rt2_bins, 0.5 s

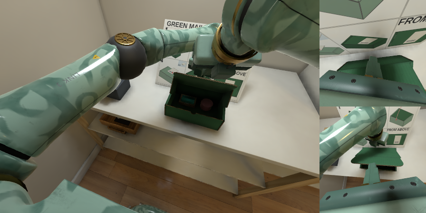R 496 2 268, 58 15 -80, 25 -97 0, 0. L 672 4 86, 16 -5 -98, -35 -93 -1, 0. Base. Camera 179 25 474, 60 21 -77, 33 -94 0

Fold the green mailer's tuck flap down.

0 132 133 96 128 129 123 255 123 129 113 128 128 128 255 128 128 128
